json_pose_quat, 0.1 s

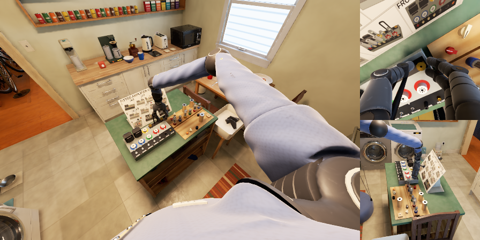R 887 -67 929, 0 -1 -100, -18 -98 1, 28, tips 0 -26 177, 15 25 178, -15 24 178. Base. Head -17 49. Camera 150 -12 1737, 62 -20 -76, -29 -96 1
{"arm": {"position": [0.887, -0.067, 0.929], "rotation": [0.004, 0.996, -0.090, 0.003], "gripper": 0.028, "thumb": [0.000, -0.026, 0.177], "index": [0.015, 0.025, 0.178], "middle": [-0.015, 0.024, 0.178]}, "base": [0.000, 0.000, 0.000], "head": [-0.294, 0.847]}

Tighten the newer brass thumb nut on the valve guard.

{"arm": {"position": [0.886, -0.066, 0.929], "rotation": [0.004, 0.996, -0.092, 0.002], "gripper": 0.026, "thumb": [0.000, -0.024, 0.177], "index": [0.015, 0.023, 0.178], "middle": [-0.015, 0.022, 0.178]}}
